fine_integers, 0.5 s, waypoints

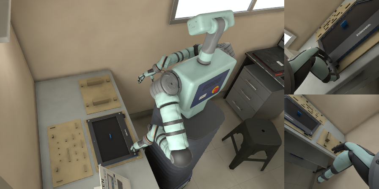R 326 41 995, 2 3 -100, 53 84 3, 81, tips 13 -10 103, 18 89 104, 3 89 106. L 8 332 837, 5 -4 -100, -21 -98 3, 10, tips 14 -23 90, 15 -53 91, 6 -37 56. Base. Camera -448 761 2005, 51 -45 -73, -59 -80 9
32607,4094,99485,8714,30066,491,8060,1268,-1042,10327,1783,8902,10427,310,8929,10569,763,33192,83662,30913,-3335,789,986,1450,-2258,9041,1473,-5323,9123,562,-3685,5588,0,0,0

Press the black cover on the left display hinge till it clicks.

32607,4104,99484,8718,30075,479,8060,1258,-1031,10331,1784,8896,10429,391,8862,10625,-24,31587,84050,31119,-4141,60,1038,1434,-2339,9041,1464,-5583,9133,561,-3677,6152,3,14,-3
